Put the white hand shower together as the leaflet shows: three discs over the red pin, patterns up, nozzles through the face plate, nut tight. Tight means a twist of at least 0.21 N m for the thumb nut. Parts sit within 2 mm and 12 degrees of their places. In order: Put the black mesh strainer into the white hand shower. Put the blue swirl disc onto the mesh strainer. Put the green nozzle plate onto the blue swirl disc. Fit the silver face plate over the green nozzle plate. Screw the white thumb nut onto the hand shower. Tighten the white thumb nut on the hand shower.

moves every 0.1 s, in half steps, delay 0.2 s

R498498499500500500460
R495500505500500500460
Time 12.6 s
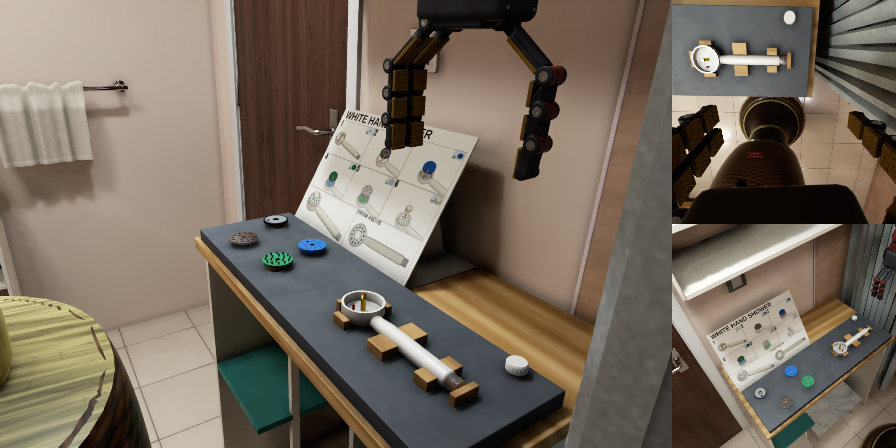C521 R529530362501600500559500419132e442414328

R489502520500500500460
R478508541
R470516563
R459522584
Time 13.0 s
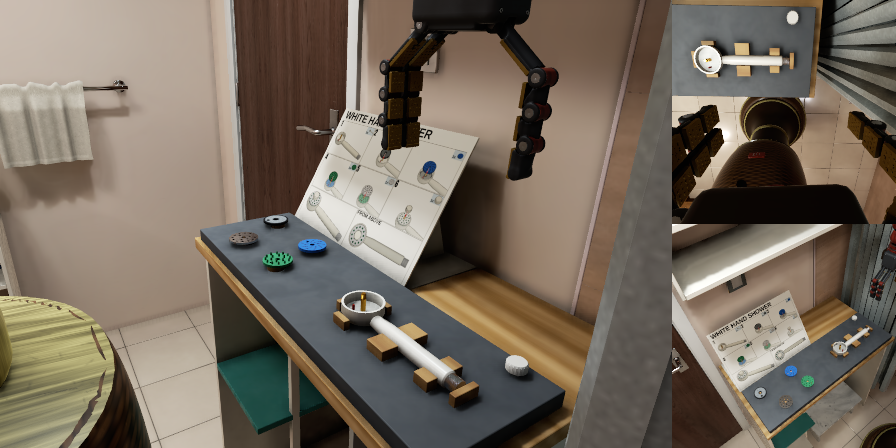C521 R526532368501600500559499419129e442414329

R453526599502500499460
R450528608502500499460
R450530608502500501464
R450530608
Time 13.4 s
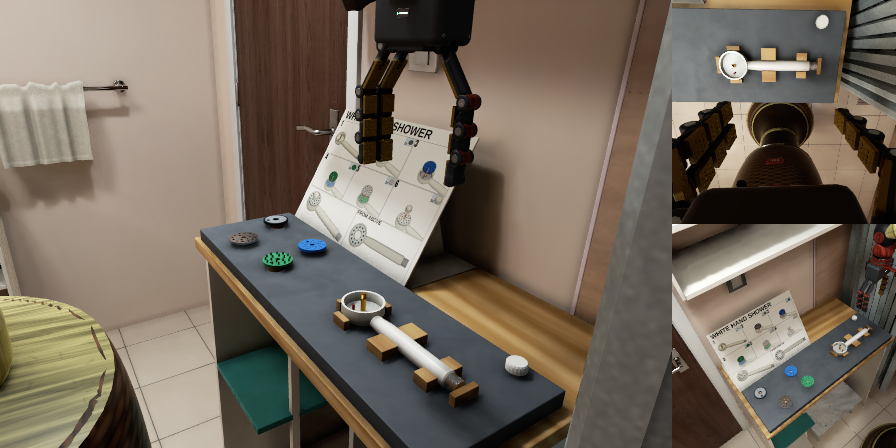C521 R519537386501600499558499419100e443415335

R451530605
R451530607
R449530606
R449532606
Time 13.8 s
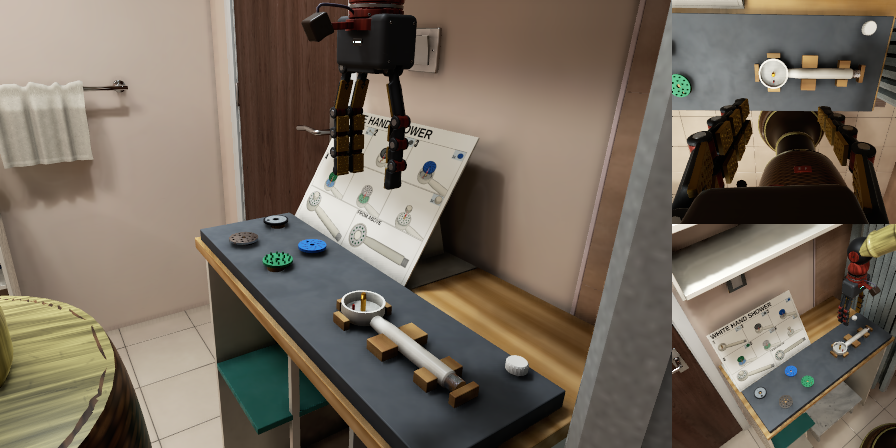C521 R507545411500600499558499419074e446418346

R451532605
R453532607502500499500
R451532607
R451532607
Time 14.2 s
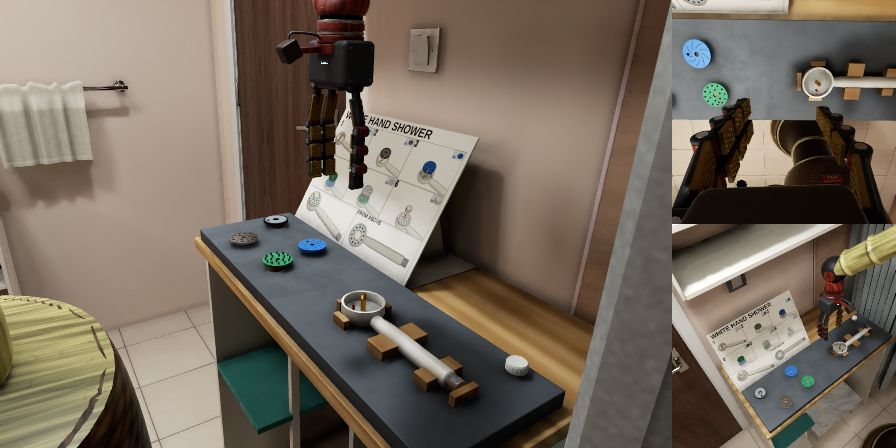C521 R498551430501600499558499419074e448424359

R451534605
R453534605
R453534605
R453534607
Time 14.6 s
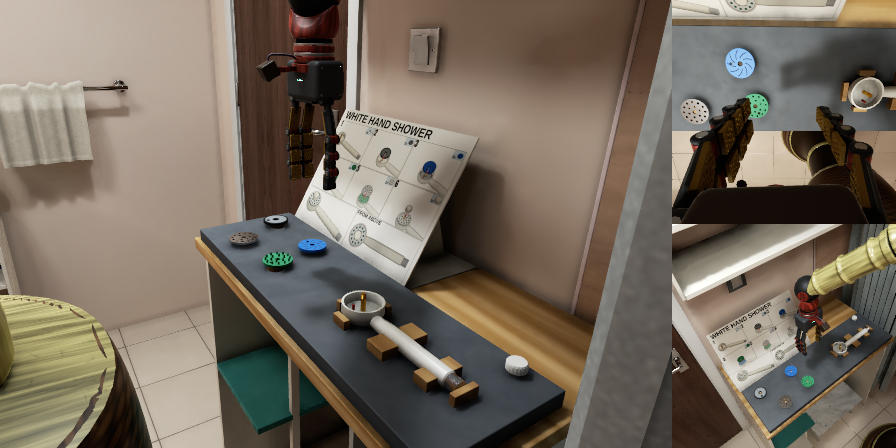C521 R488559452501600499558498419074e448431374

R453538605
R453540605
R453540605
R455542604
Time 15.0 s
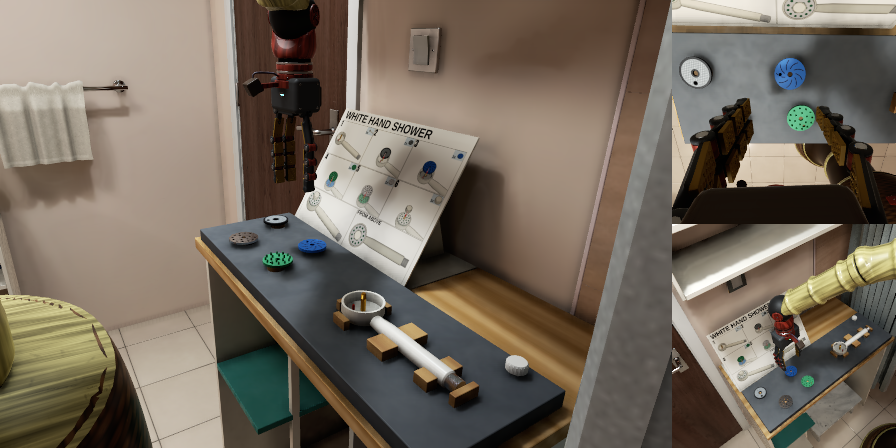C521 R479567474501600499558498419074e446442390

R454546600
R459548591
R466546576
R476540555
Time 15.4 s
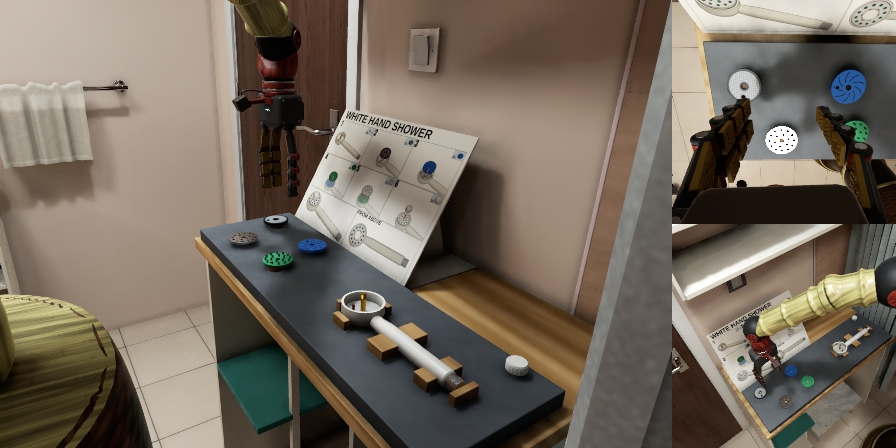C521 R469576495500600499558499419074e443457405

R488532530
R495520512
hold
hold
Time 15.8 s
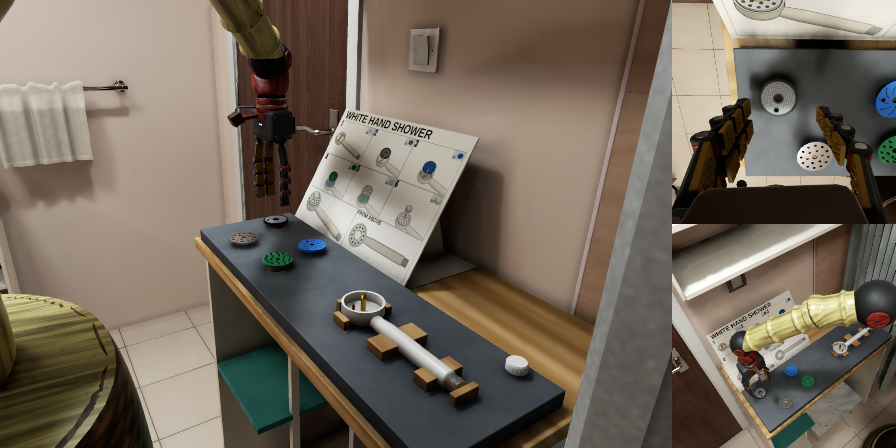C521 R466584503500600499558499419074e442466412

hold
hold
hold
R501494496
R500492494
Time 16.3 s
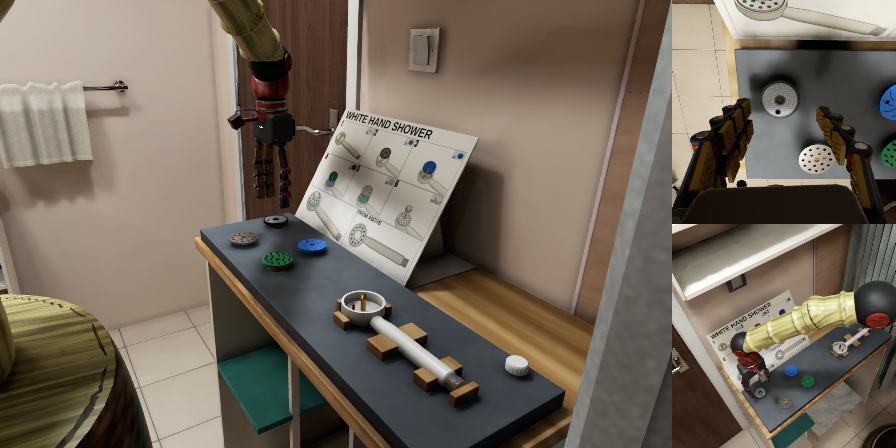C521 R466584503500600500558500419074e442466412

hold
hold
hold
R501502502
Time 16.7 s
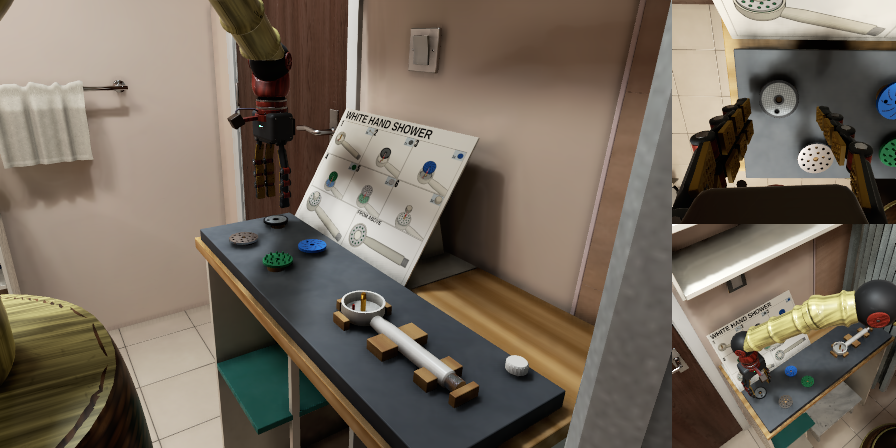C521 R466584503500600500558500419074e442466411

R499508504
R500520506
R499532504
R501538502
R499536498
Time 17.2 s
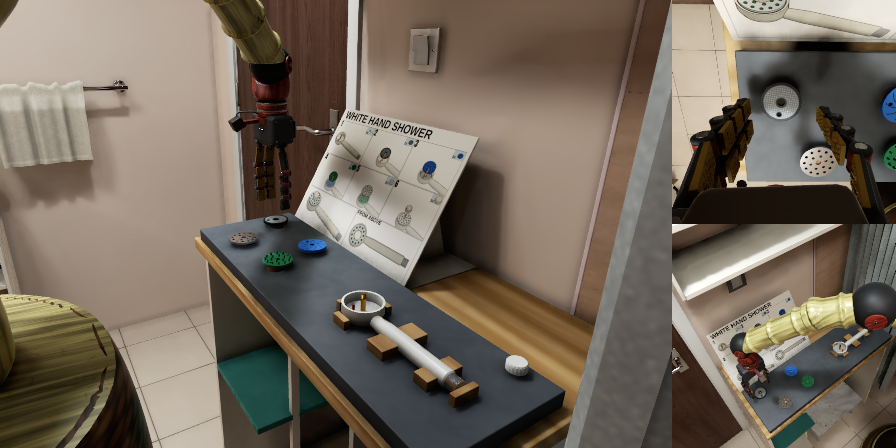C521 R466587504500600500558500419074e443469414

R499526496
R499516496
hold
R499500496
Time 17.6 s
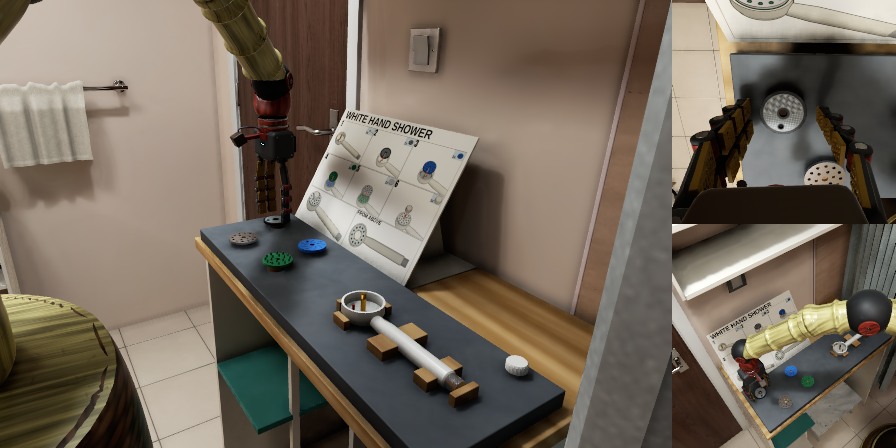C521 R466595505500600500558500419074e443473415

hold
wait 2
R499496498501500502477
hold
R499496496500500500500
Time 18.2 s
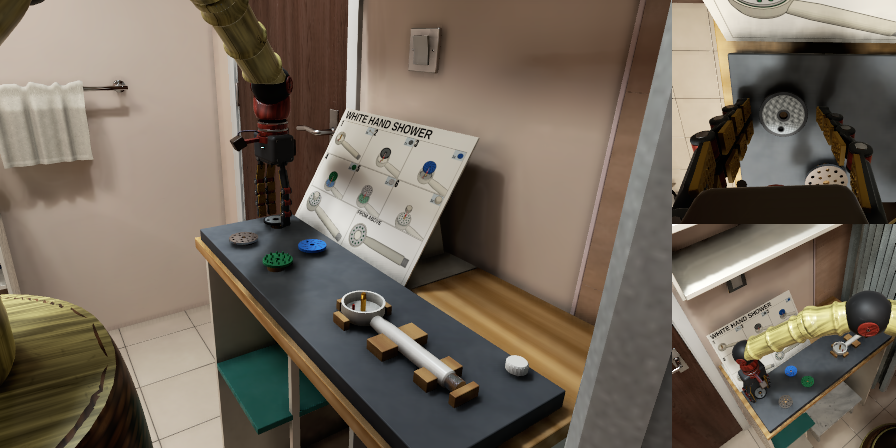C521 R466595505500600500558500419074e443473415

hold
hold
hold
hold
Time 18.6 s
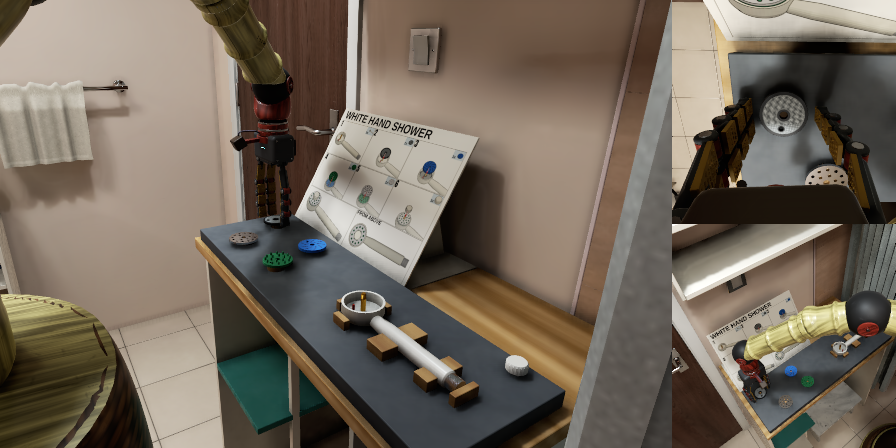C521 R466595505500600500558500419063e443473415

R501496498
hold
R499496498500500500495
R499496496
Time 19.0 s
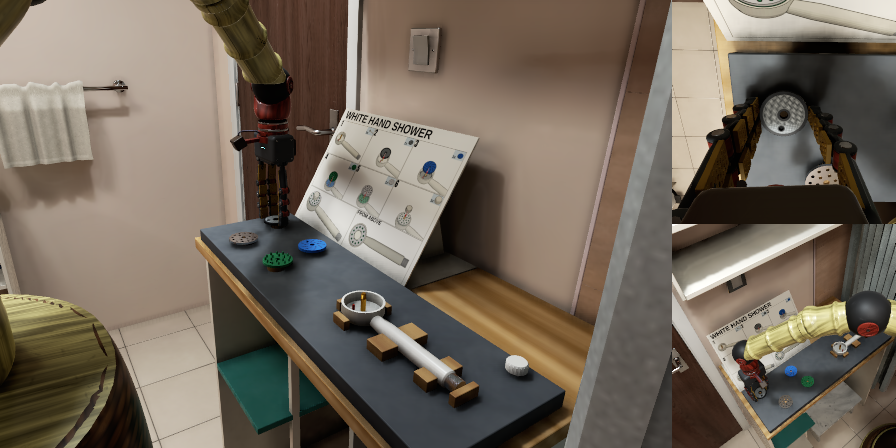C521 R466595505500600500558500419055e443474415

hold
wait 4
R502482491
R506470484500498500500
R518456462
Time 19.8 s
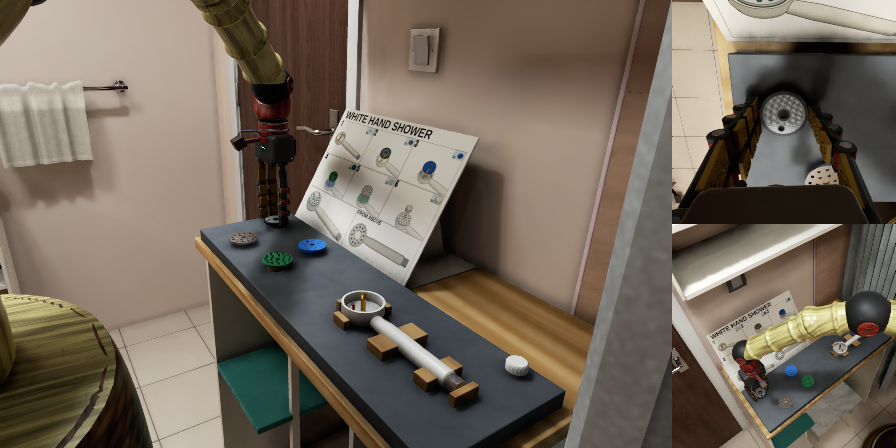C521 R466594504500600500559500419055e443473415

R528454436500496500500
R539454412
R546460398500496500500
R550468390498496501500
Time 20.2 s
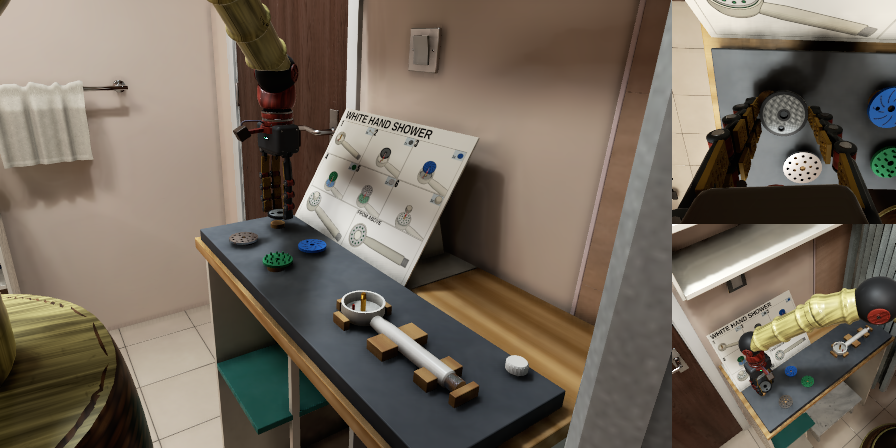C521 R472586491500600501560500420055e445461407

R551474388498494501500
R551478388498494501500
R551480388
R551484388498496499500
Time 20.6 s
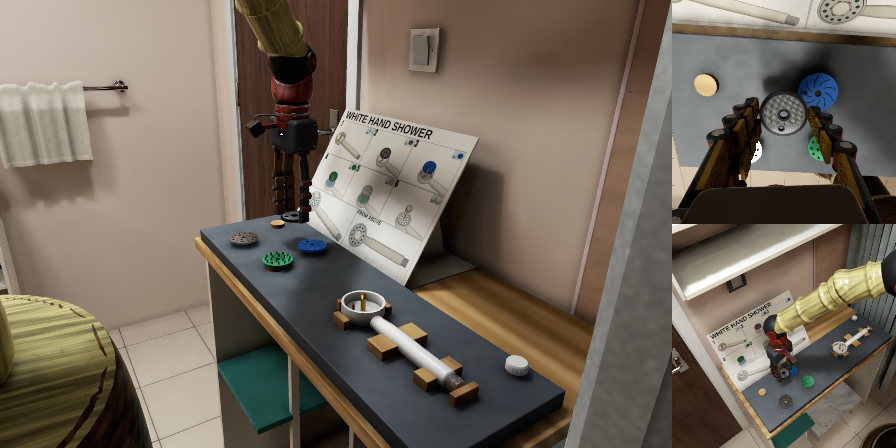C521 R482582472500600501563501422055e450448393

R551486388498494499500
R551488388498494501500
R551490386498496501500
R553494385498496501500
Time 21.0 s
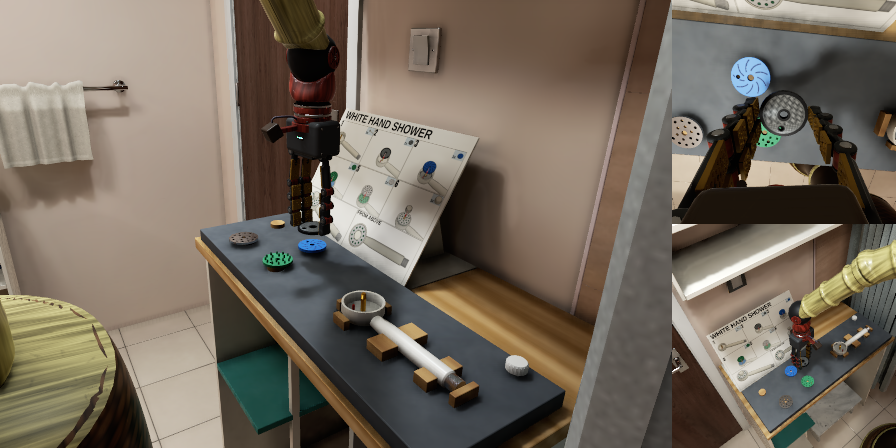C521 R493580447499600501566501425055e454440380

R551496388498494499500
R551500388
R550504390498496499500
R547508401500496500500
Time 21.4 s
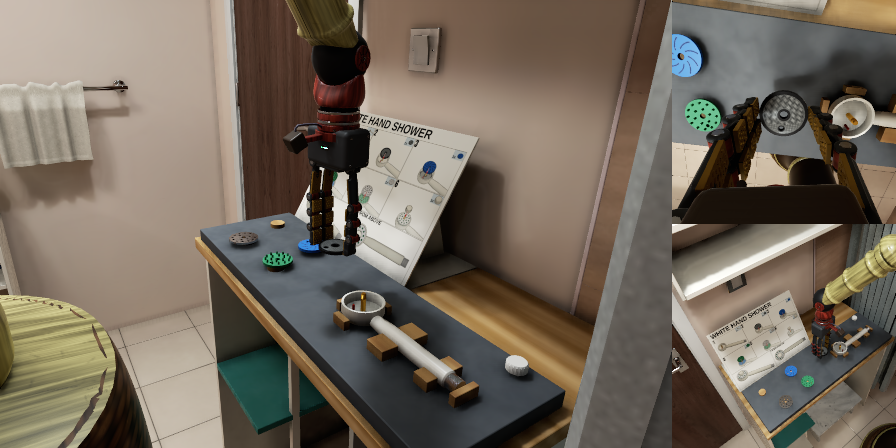C521 R503580427500600501568501427055e458435369

R539512416500496500500
R527514442
R515516465498498499500
hold
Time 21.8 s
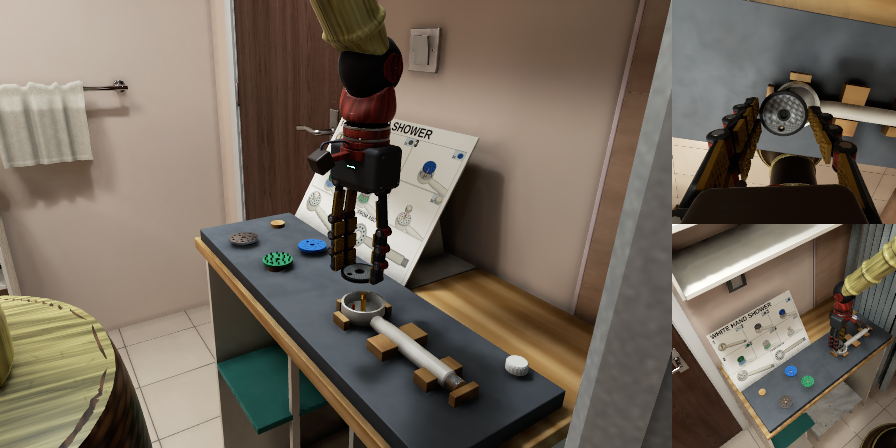C521 R511582410499600501570502428055e462434361

R500502494
hold
hold
hold
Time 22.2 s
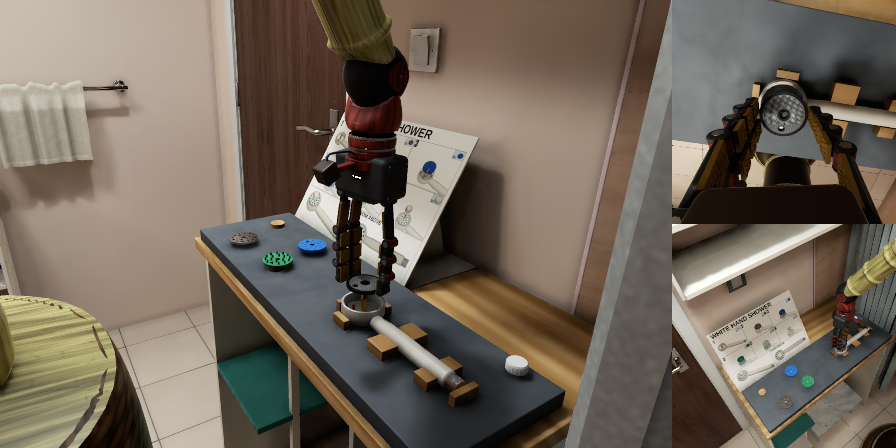C521 R512584409500600500570500429055e463434361

R499498498
R499502498
R498506499
R498508499
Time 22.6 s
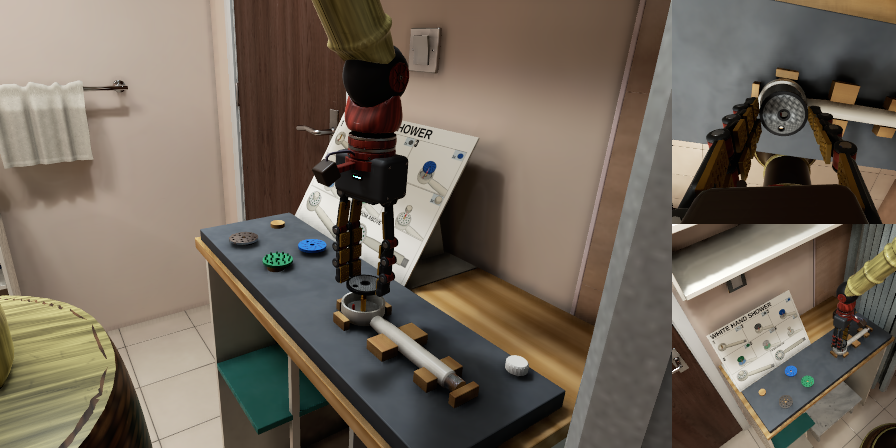C521 R512584409500600500570500429055e463435361

R498506499
R499506498
R499506498
R499506498
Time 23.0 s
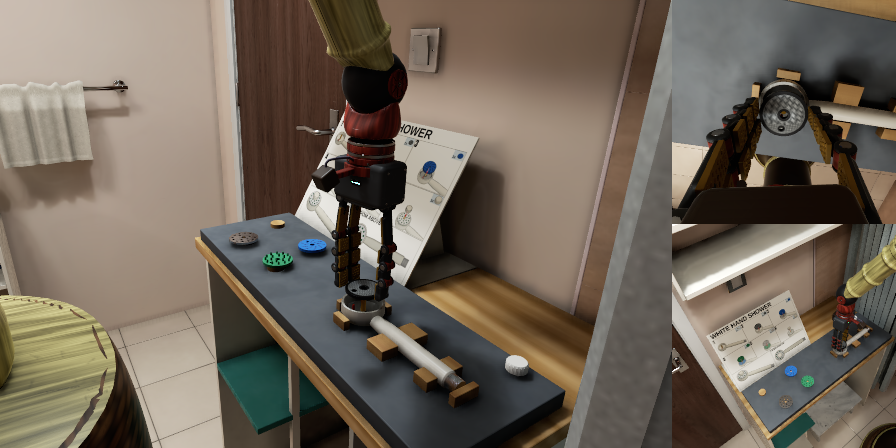C521 R511586409500600500570500429055e464436362

R499506498
R499506496
R499508496
R501508496
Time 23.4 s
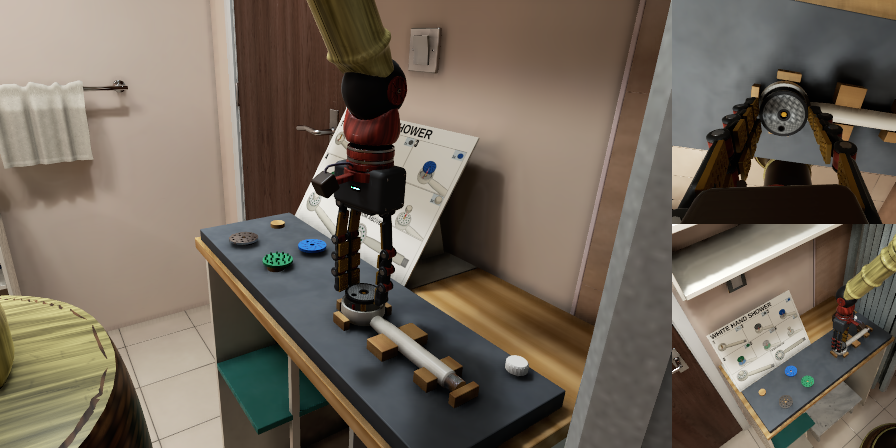C521 R511588409500600500570500429055e465437363

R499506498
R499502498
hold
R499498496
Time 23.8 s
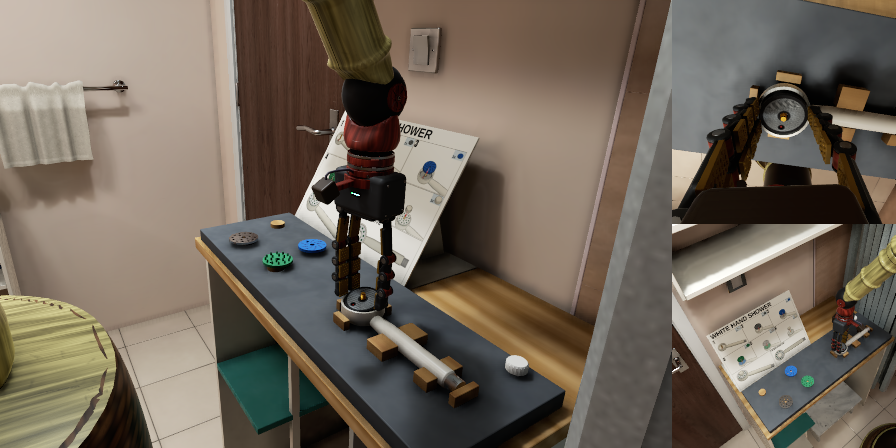C521 R511590409500600500570500429054e466438364

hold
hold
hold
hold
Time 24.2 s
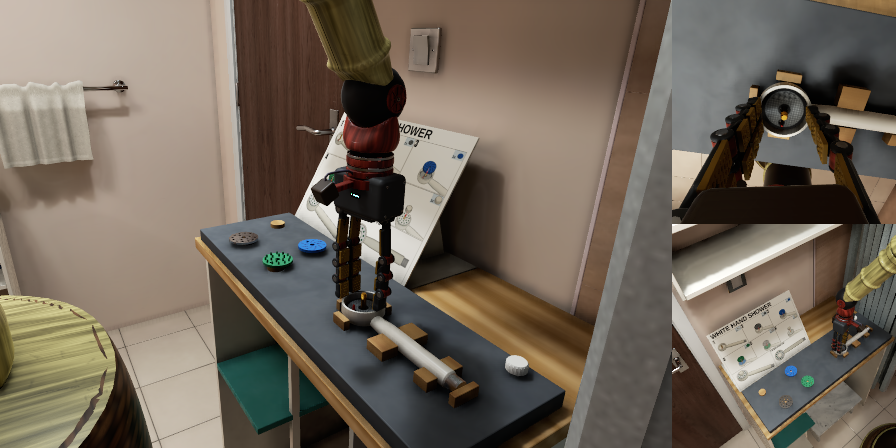C521 R511590409500600500570500429050e466438364

R499496498500500500524
hold
hold
hold
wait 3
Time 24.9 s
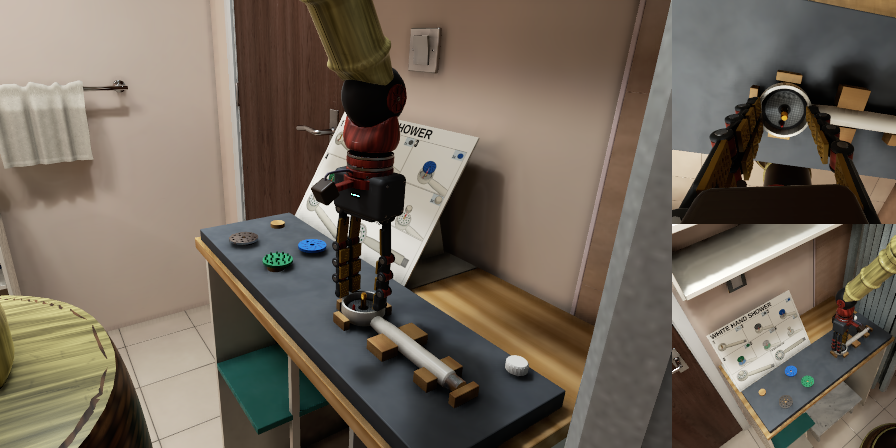C521 R511590409500600500570500429056e466438364

hold
hold
hold
R498484501
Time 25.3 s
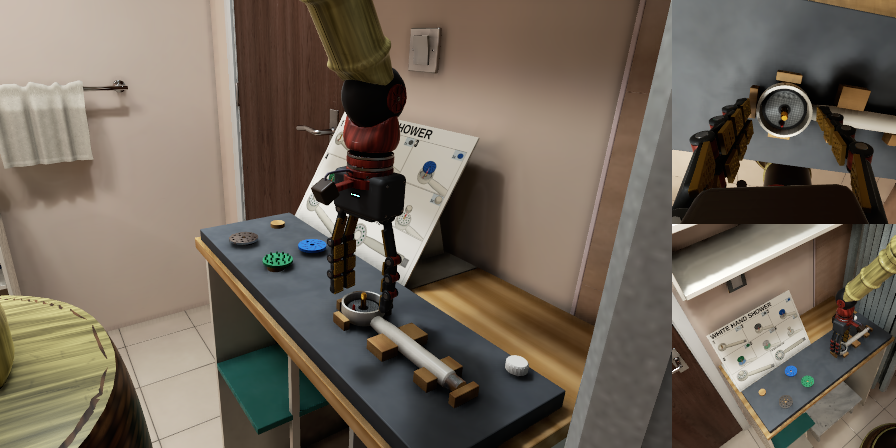C521 R511590409500600500570500429074e466438364

R496470507
R489456528
R479454552
R469460582
R463474598
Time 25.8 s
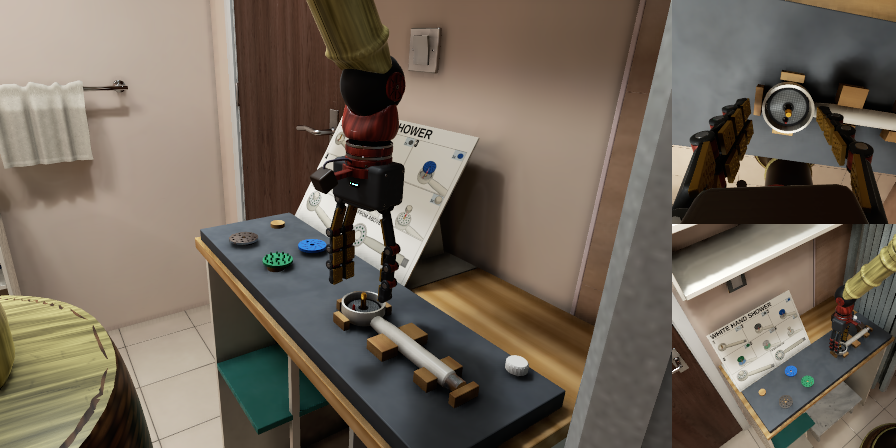C521 R510584413500600500570500429074e462435364

R459488605
R459498605
R459506605
R459510605
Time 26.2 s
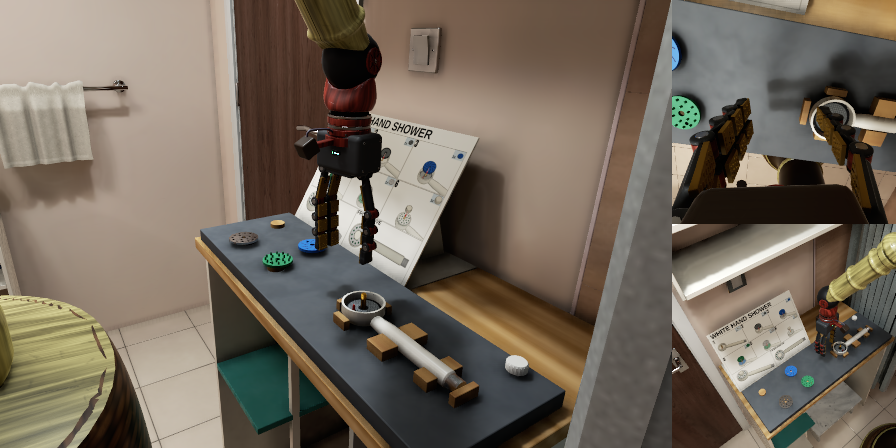C521 R502580433500600499570500429074e458438374

R459518605502500499500
R461522603
R465526591
R471528573
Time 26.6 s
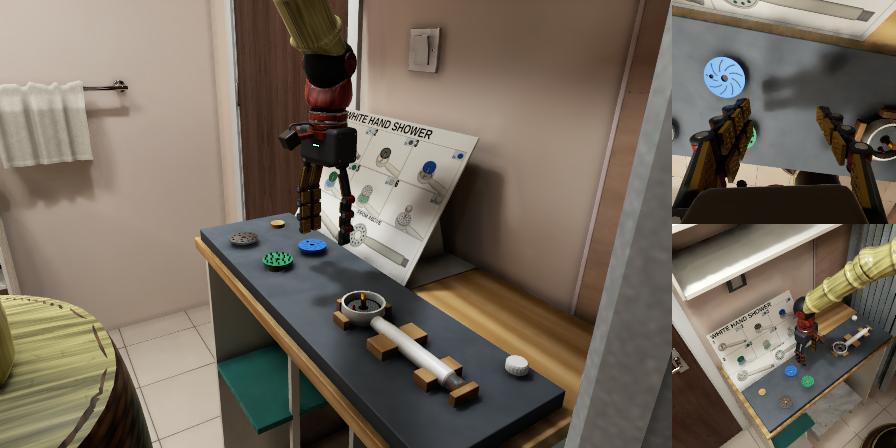C521 R493584457500600499570499429074e455446387

R480526547
R491520526
R496510507
hold
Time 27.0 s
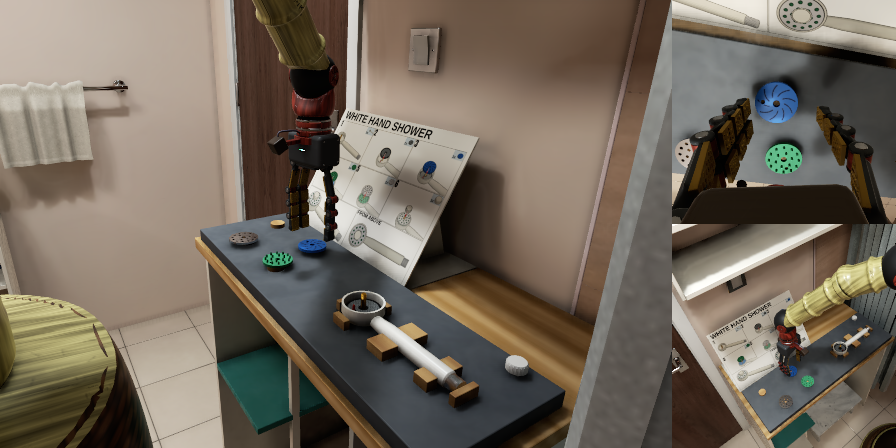C521 R489589469500600499570499429074e454453395

R499498496
hold
hold
R501506498
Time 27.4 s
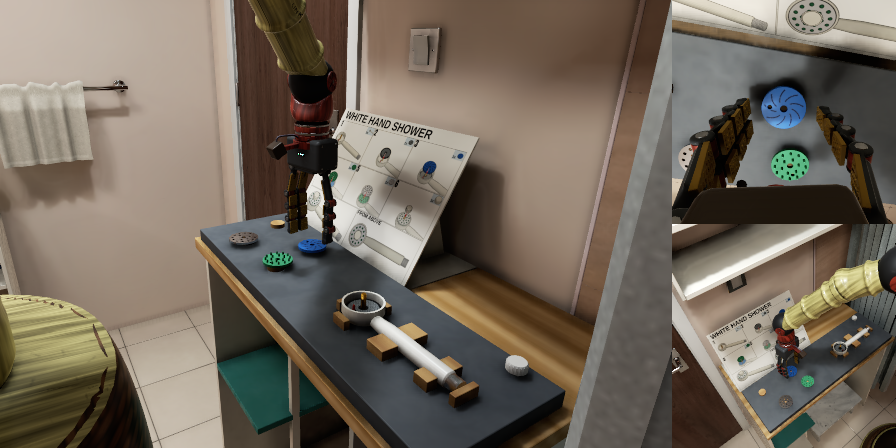C521 R488590469500600500570500429074e454454396

R501512498
R501518498
R499514498
R499512496
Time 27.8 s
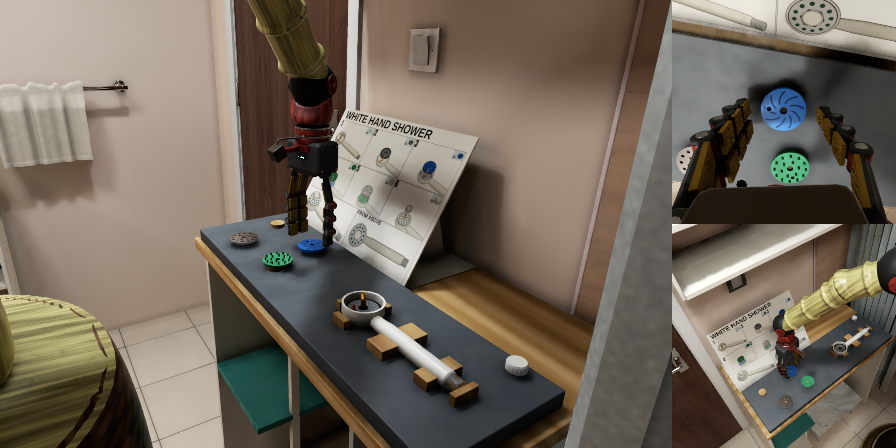C521 R489593469500600500570500429074e455455397

R499506496
hold
hold
hold
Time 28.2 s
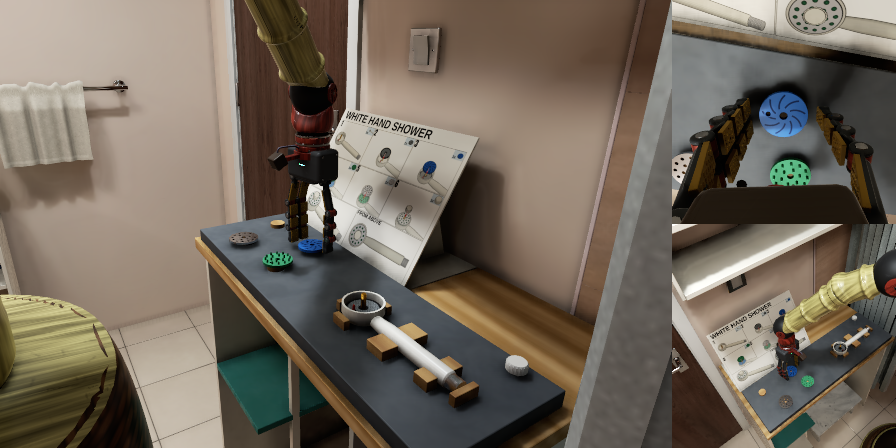C521 R489596469500600500570500429074e455456397

R499496498502500499477
hold
hold
hold
hold
